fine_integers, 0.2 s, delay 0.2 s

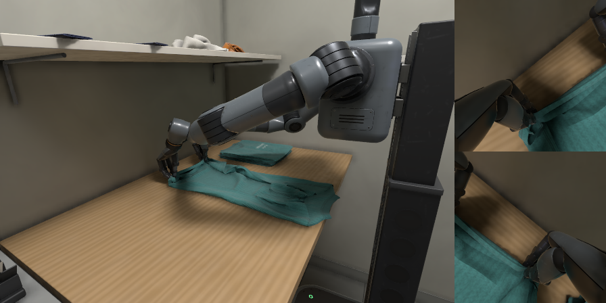R 702 -110 841, -16 1 -99, 99 -3 -16, 0, tips 14 37 124, 24 50 125, 6 52 125, -13 47 120. L 709 98 839, -16 0 -99, -99 2 16, 0, tips 14 -41 124, 24 -53 126, 6 -54 126, -13 -48 121. Base. Camera -6 833 1251, 49 -82 -31, -86 -51 -3
70191,-11041,84119,-21628,-21063,1640,0,1370,3685,12413,2369,4965,12468,560,5210,12542,-1259,4728,12049,70900,9812,83881,21098,-21628,-1708,0,1417,-4120,12352,2398,-5301,12570,560,-5398,12585,-1264,-4792,12126,0,0,0

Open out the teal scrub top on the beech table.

71689,-11054,82964,-21314,-20795,2185,0,2335,8008,10008,2177,2557,11193,560,3824,11779,-1211,4725,12048,72423,9832,82774,20792,-21316,-2357,0,2384,-8115,9990,2202,-2541,11180,560,-3920,11766,-1321,-4824,12119,14,0,-4
